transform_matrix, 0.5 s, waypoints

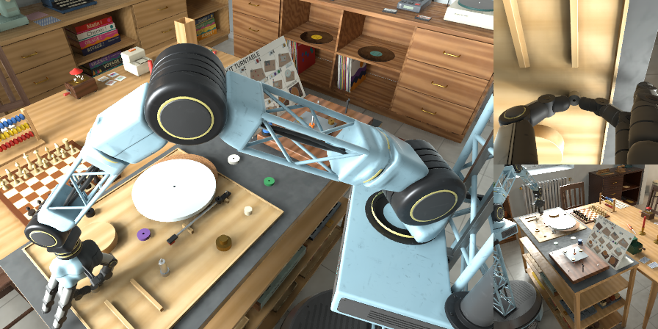R 776 283 843, 0 -1 -100, 42 91 -1, 13, tips 0 -21 158, 30 112 168, 0 15 160, -30 112 167. Base. Camera 223 590 1709, 25 -70 -67, -95 -32 -1
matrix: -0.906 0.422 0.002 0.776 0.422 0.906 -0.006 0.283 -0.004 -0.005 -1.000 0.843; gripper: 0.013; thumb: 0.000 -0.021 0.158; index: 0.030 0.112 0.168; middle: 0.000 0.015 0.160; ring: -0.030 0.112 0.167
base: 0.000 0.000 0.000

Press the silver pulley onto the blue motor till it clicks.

matrix: -0.903 0.430 0.001 0.774 0.430 0.903 -0.007 0.281 -0.004 -0.006 -1.000 0.850; gripper: 0.000; thumb: 0.000 -0.014 0.155; index: 0.030 0.109 0.169; middle: 0.000 0.005 0.156; ring: -0.030 0.104 0.173
